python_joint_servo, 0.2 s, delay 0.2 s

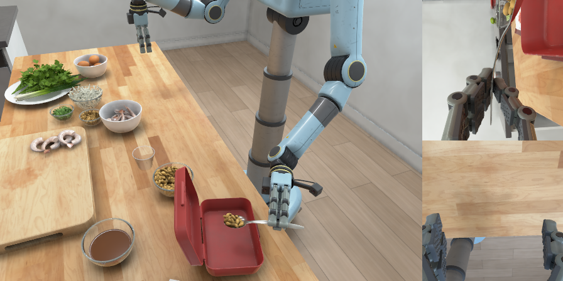R joints 29 0 85 0 -114 0, 515 -241 200, 0 0 -100, 0 -100 0, 104. L joints -2 27 54 -90 -47 41, 403 679 97, 56 83 -5, -9 0 -100, 0. Torso joints 707. Camera 732 1057 703, -30 -74 -61, -93 36 2
right.servo_j([0.510, 0.000, 1.488, 0.000, -1.998, 0.000])
right.gripper.move(0.104)
left.servo_j([-0.028, 0.464, 0.946, -1.573, -0.814, 0.712])
left.gripper.move(0.000)
torso.move(0.707)

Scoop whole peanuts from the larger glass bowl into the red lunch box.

left.servo_j([-0.027, 0.453, 1.055, -1.503, -0.862, 0.055])
